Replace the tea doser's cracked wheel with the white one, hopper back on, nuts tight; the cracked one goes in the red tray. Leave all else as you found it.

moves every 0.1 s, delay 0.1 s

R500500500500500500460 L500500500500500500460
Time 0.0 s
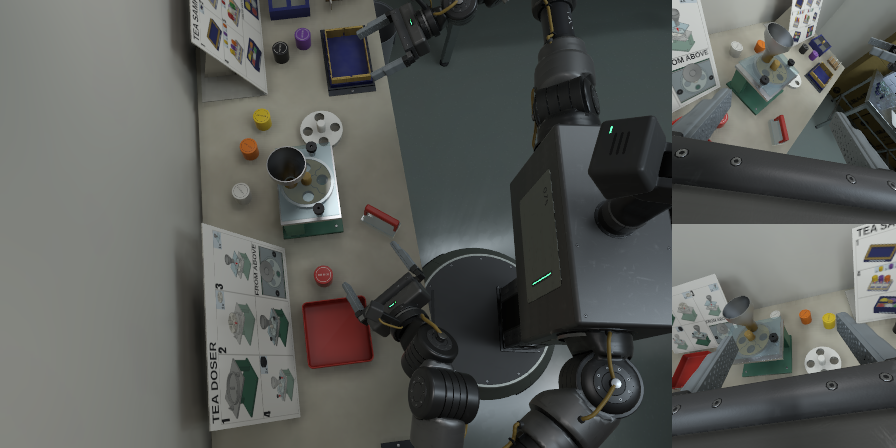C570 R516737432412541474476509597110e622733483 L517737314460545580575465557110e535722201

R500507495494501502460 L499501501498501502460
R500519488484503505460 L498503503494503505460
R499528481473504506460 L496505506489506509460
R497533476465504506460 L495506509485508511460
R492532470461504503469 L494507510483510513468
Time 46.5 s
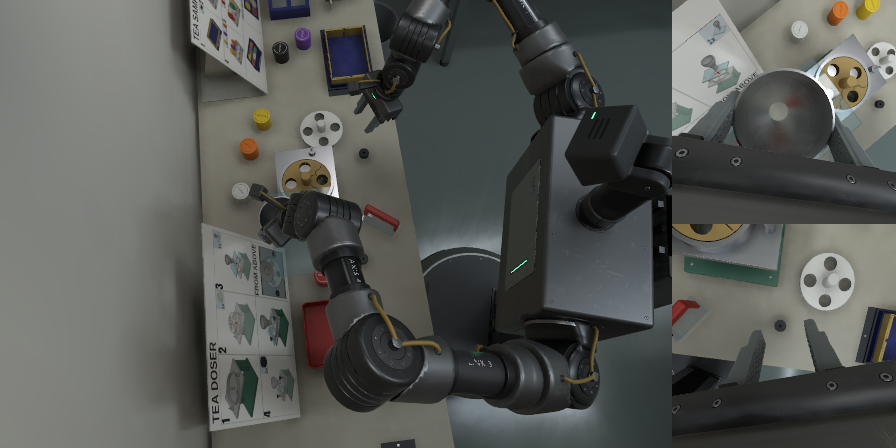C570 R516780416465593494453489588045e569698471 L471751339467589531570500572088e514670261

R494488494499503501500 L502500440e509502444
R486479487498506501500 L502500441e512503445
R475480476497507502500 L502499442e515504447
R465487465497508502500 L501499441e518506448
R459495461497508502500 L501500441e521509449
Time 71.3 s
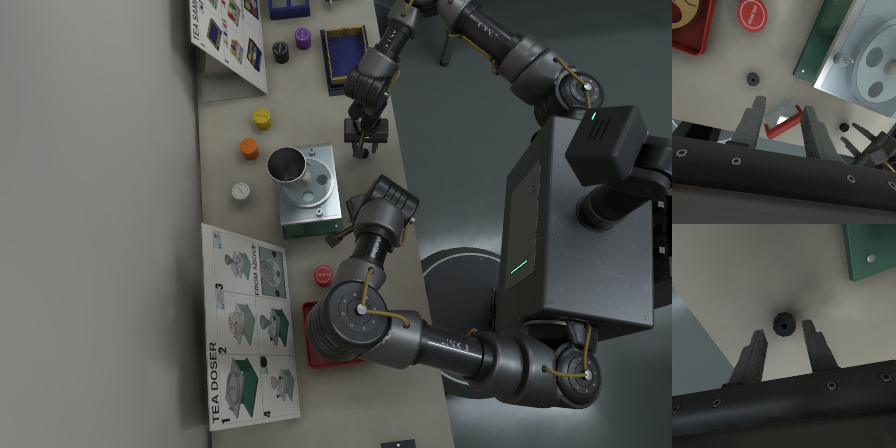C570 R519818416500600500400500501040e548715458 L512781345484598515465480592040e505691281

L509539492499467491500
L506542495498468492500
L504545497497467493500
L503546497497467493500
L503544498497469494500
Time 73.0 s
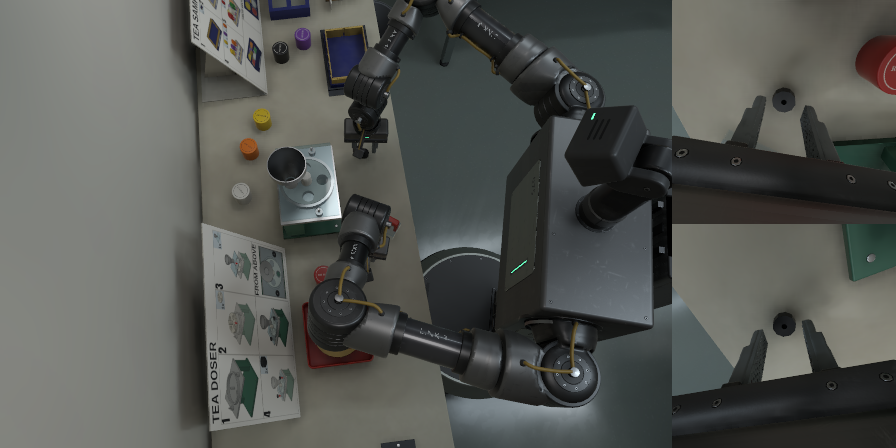C570 R519818416500600500400500501040e548715458 L517819341500600500402500519040e501723288

hold
hold
R500506500 L500505500
R500512500 L501511499
R500515501 L501514499
R500513501 L501512500
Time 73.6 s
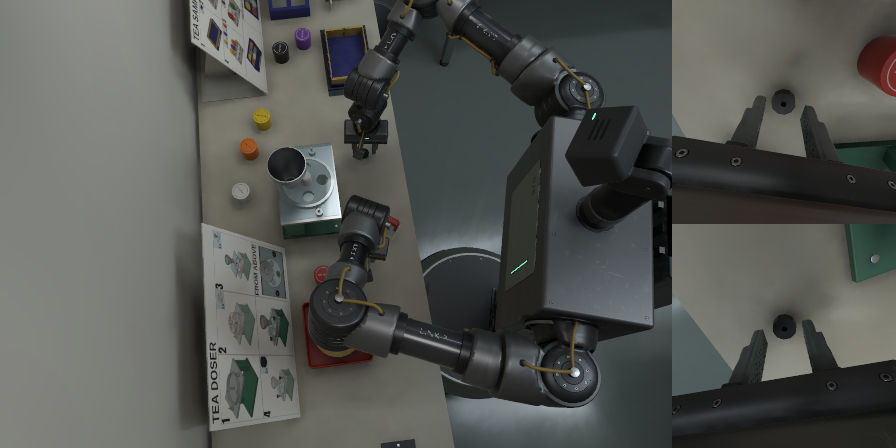C570 R519821416500600500400500501040e547717458 L517821341500600500402500519040e501725288

R500508500 L500507500
hold
hold
R500500500500500500474 L501500500500500500474
R500500500
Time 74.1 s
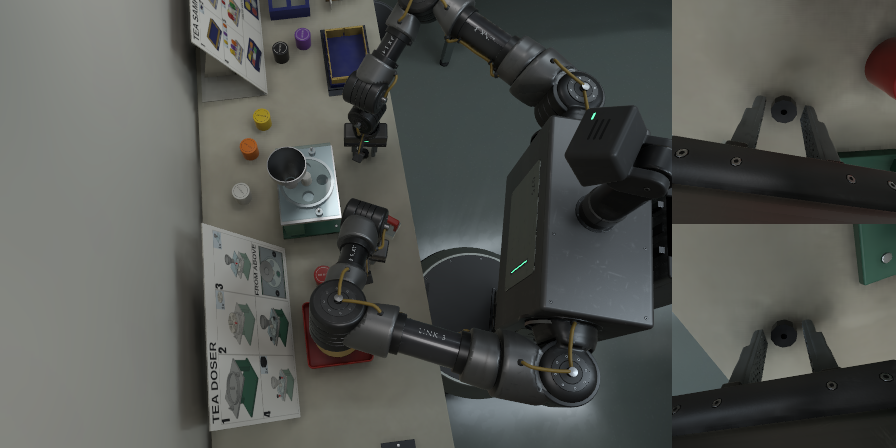C570 R519824416500600500400500501040e547720457 L517824340500600500402500519040e501728289

hold
hold
hold
hold
hold
hold
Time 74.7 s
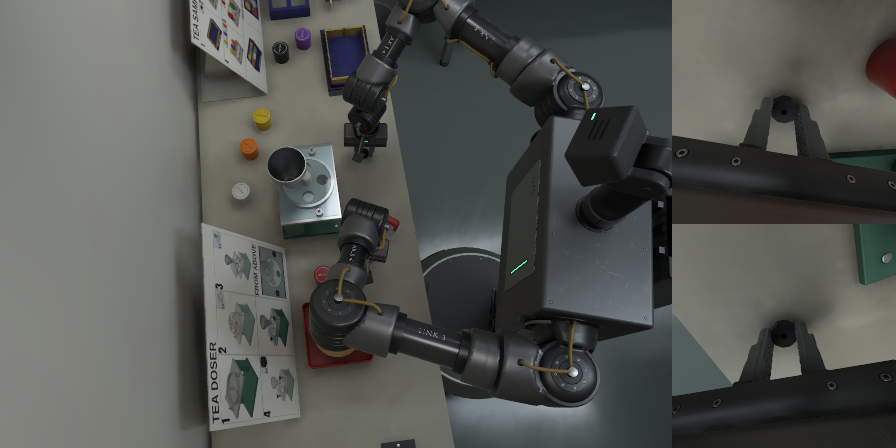C570 R519824416500600500400500501026e547720457 L517824341500600500402500519025e501728289

R500486500 L500486500500496500500
R500470500500498500500 L500470500500491500500
R500456499500496500500 L500456499500483500500e499462496
R501450499500495500500 L501450499500476500500e502451498
R501446500501495500500 L500446500500473500500e506443499
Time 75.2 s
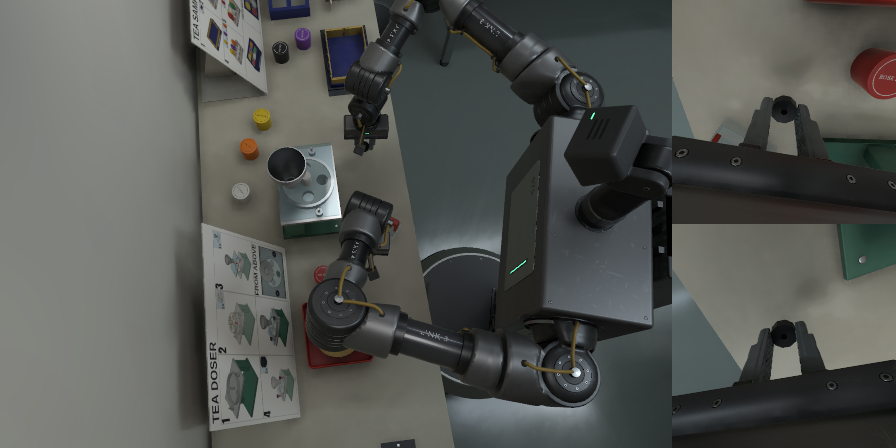C570 R518811416500600500400500498026e549713459 L517811340500600500400500501025e501720288

R500447500501495500500 L499447501500472499500e507451496
R494447497500494499500 L495448504500470499500e507460495
R486451494500494499500 L490453507500468499500e510463499
R473460489500493500500 L481462514499468500500e511468505
R462471486500493500500 L473471521500468500500e511479513
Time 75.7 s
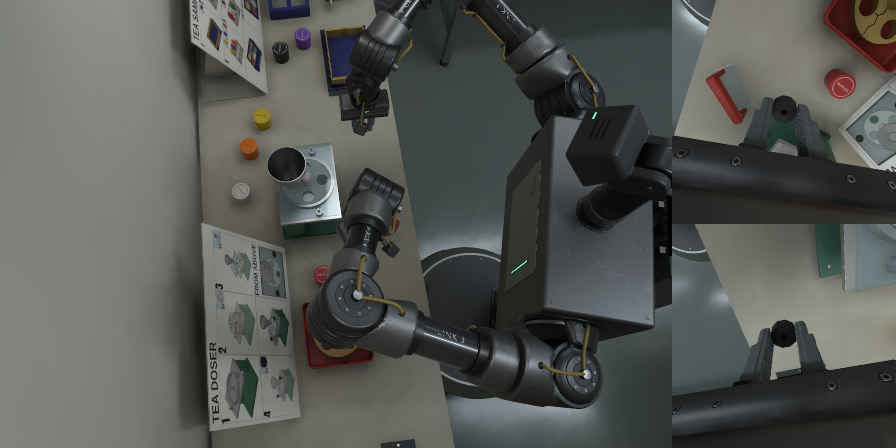C570 R515785415500600500401500488026e553695458 L514785343500600500413500450025e505695286

R454484483500493500500 L465483528500468500500
R449494481500494500500 L459493532500469500500
R448501480500494500500 L456501533500470500500
R452506482500495501500 L459505531500471501500
R468514487500496501500 L472514521500477501500
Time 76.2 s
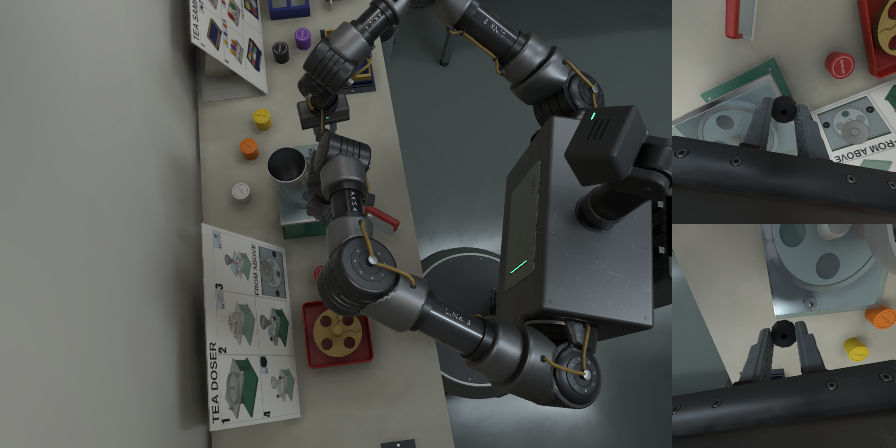C570 R488780404501600500403500475026e538691436 L493780359501600500458500409025e511695302

R485520494501497501500 L487520511500485502500
R495515499 L496516503500492501500
R499505500
hold
hold
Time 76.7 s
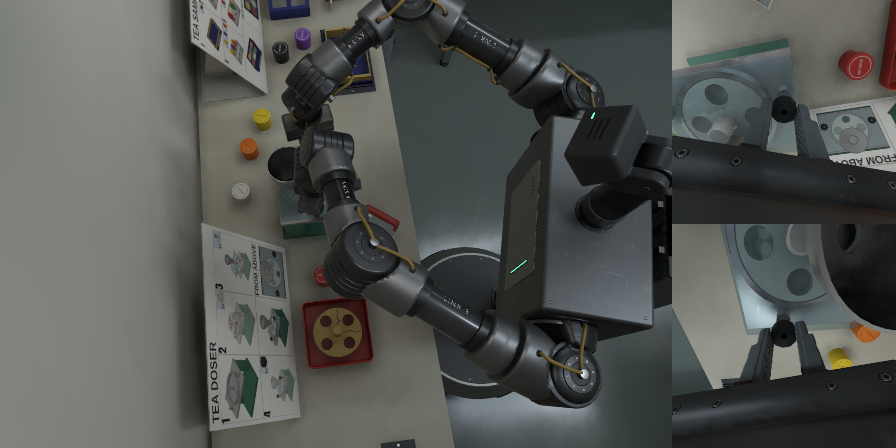C570 R484785403500600500404500473026e534695433 L489785362500600500472500404025e511701306

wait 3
R500501501
hold
R500500500
hold
hold
R500500499 L500501500
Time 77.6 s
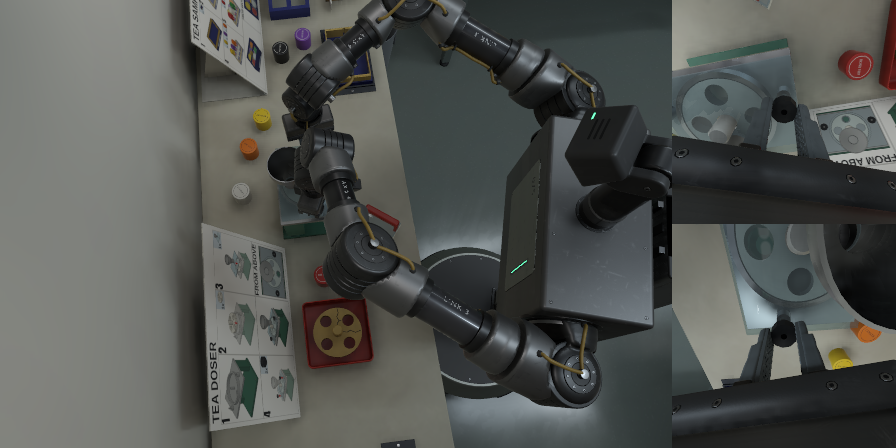C570 R484785403500600500404500473026e534695433 L489785362500600500471500404025e511701306

R501501499 L500502500
R501503499 L501504500
R500505500 L501505500
R500506500 L500505500
R500505500 L500505500
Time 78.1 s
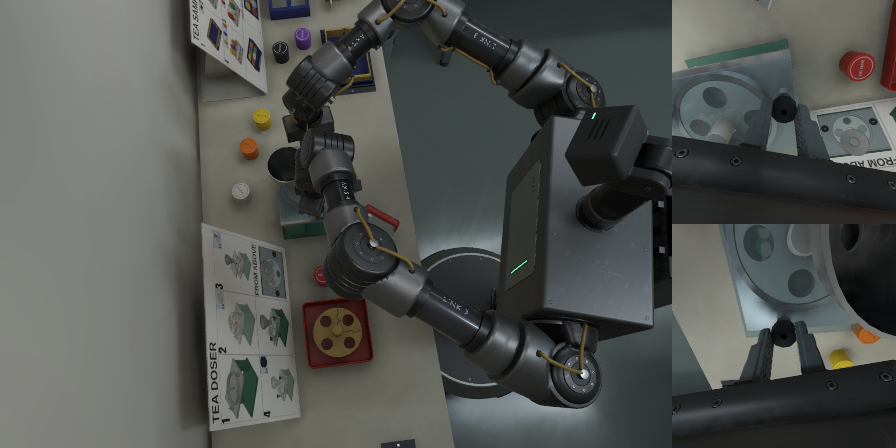C570 R484787403500600500404500473026e534696433 L489787362500600500471500404025e511702306

hold
L500501500
hold
hold
R500500499496500502500 L500501500503500503500
R500500499493503504500 L500500500506504506500e492494481
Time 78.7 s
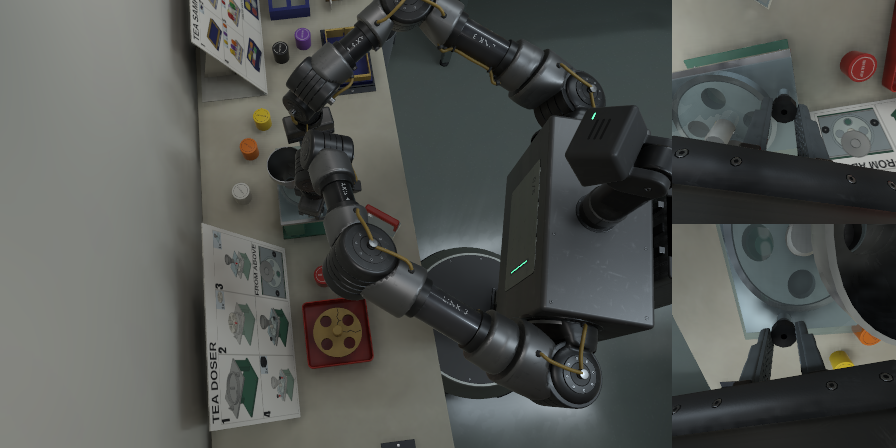C570 R484788403500600500404500473026e534697433 L489788362500600500471500404025e511702307

R500500499493521503500 L500500500505523506500
R500500499495541500500e505507512 L500500500501544504500
R500500499497552498500 L500500500498555503500
R500500499498554497500 L500500500497557503500
R500500499497554497500 L500500500496557504500e508484507
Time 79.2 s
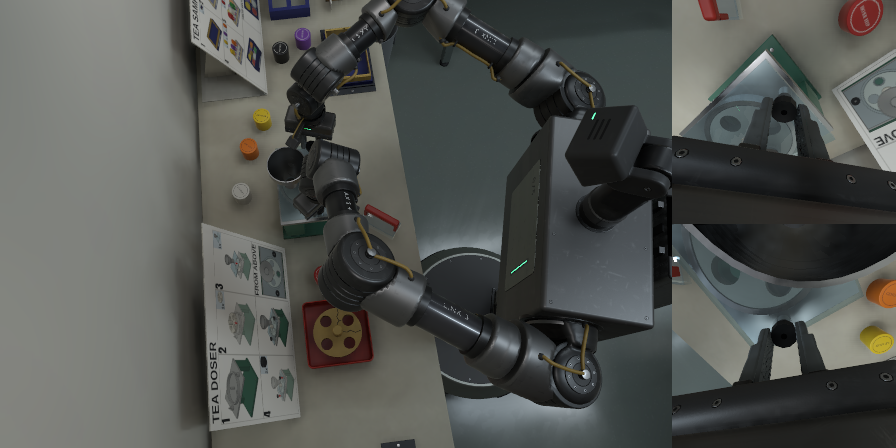C570 R484788403496600494405498530026e536700439 L489788362495600507421500439025e509698301

R500500499497554496500e500502501 L500500500496557505500
R500500500497554496500 L499500500496557506500
R500500500497554496500e499499498 L499500500496557506500e506492505
R500500500497554496500 L499500500497558505500e502497502
R500500500496554496500e500499500 L499500500497558505500e500499499
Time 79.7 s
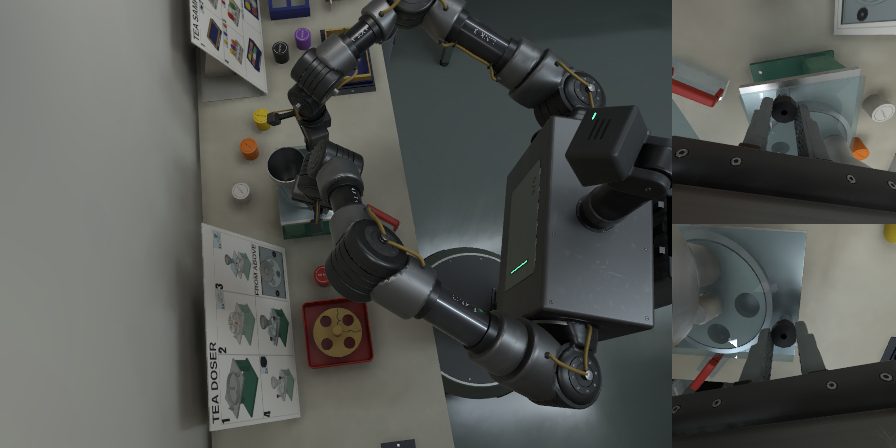C570 R484788403495600495470504595026e536702440 L489788362496600505407494536026e513692304

R500500500496554496500e500500501 L499500500497557506500e500499499
R500500500496554496500 L499500500497557506500e501498500
R500500500496554496500e501501502 L499500500498557505500e499499498
R500500500496554497500 L499500500498557504500e498501497
R500500500497554497500e502498502 L499500500497557504500
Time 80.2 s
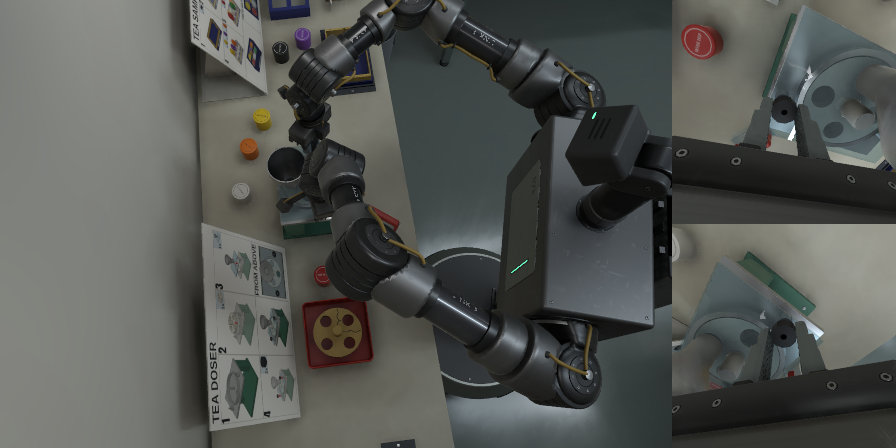C570 R484788403497600495569506572026e536702439 L490788362495600505493494600026e513692304

R500500500497553497500 L499500500497557504500e501498500
R500500500496553497500e501499502 L499500500497557504500e499501499
R500500500497554497500 L499500500496557503500e499501499
R500500500497554497500e501501501 L499500500496557504500e501499501
R500500500497553496500e500499499 L499500500496557504500e501500501
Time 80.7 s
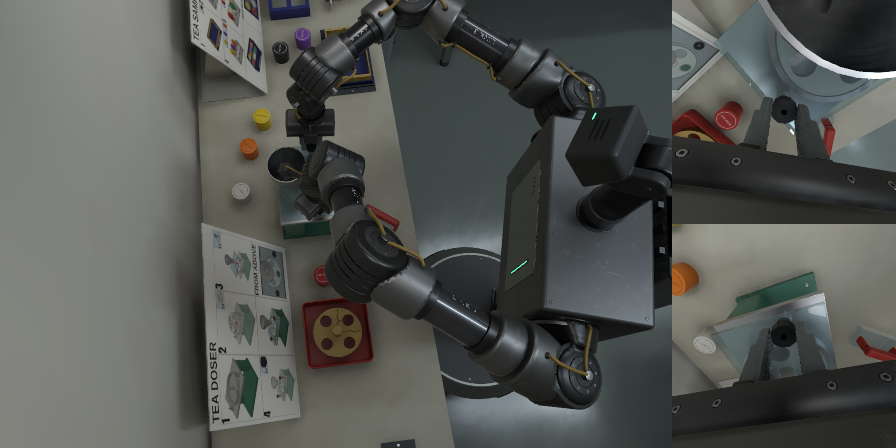C570 R484788403496600493599503485026e536702440 L489788362495600506581501558026e513691304

R500500500497554496500 L499500500496558504500e501500502
R500500500498555495500e499499498 L499500500496558504500e501499502
R500500500497554495500 L499500500496557505500e502498502
R500500500497554495500e499499498 L499500501497558506500e501499501
R500500500497554495500e500499499 L499500501497558506500e500500500
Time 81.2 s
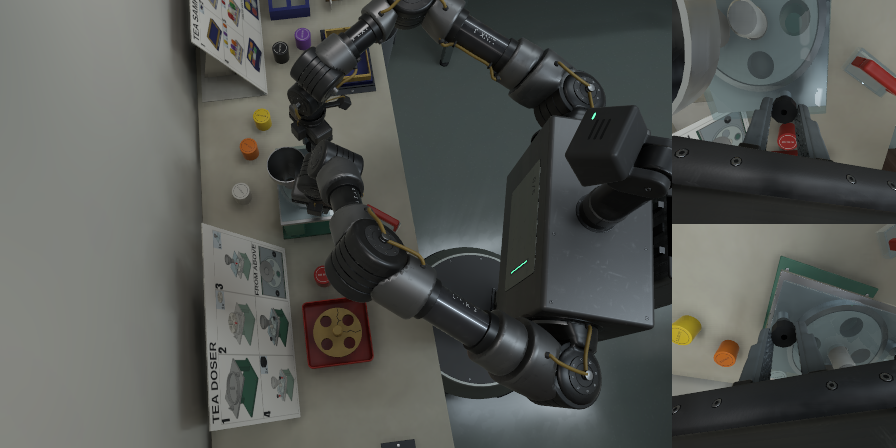C570 R484788403495600494552497415026e536702440 L489788362496600505595506470026e513692304

R500500500496554495500 L499500501497557506500
R500500500496554496500 L499500501498558506500e501497500
R500500500496551497500 L500500501498554505500
R500500500496533498500 L500500500499535503500
R500500499497513499500 L500500500500514502500
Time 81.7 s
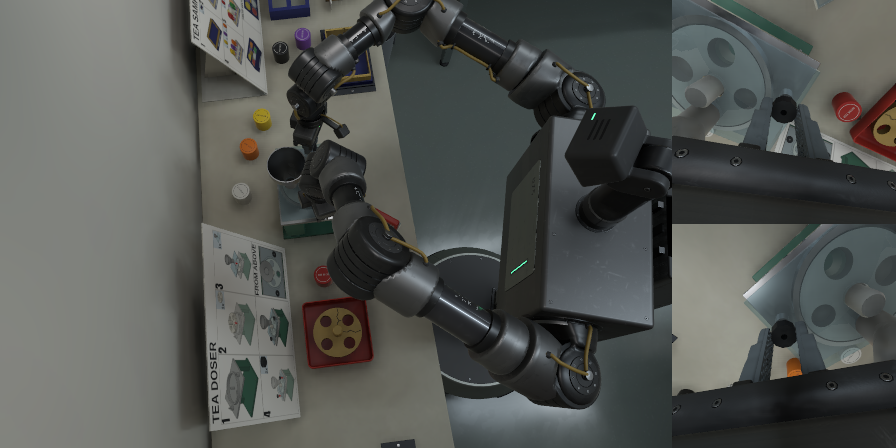C570 R484788403496600495464494407026e536705440 L489788362494600505528507404026e514690305

hold
L500500500501500500500
hold
R500500500497500501500
hold
hold
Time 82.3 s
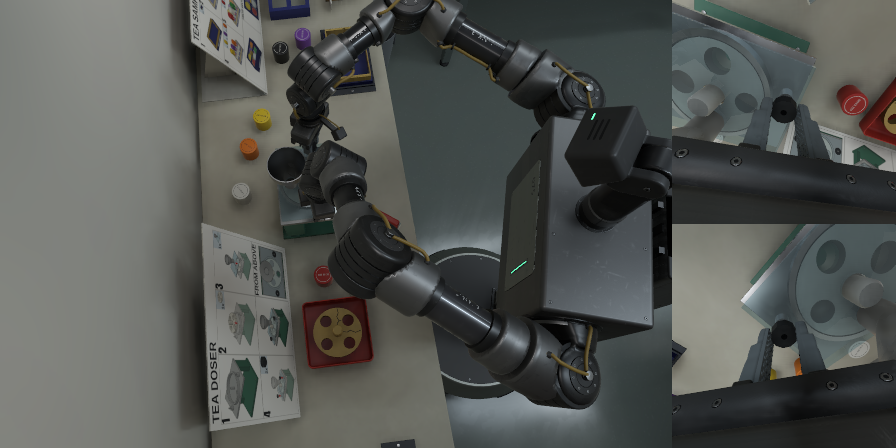C570 R484788403496600494459493409026e536706440 L489788362494600506522507403026e514689305

R500500500499500500510 L500500500500500499510
R500500500499500500509 L500500500500500499509
hold
hold
hold
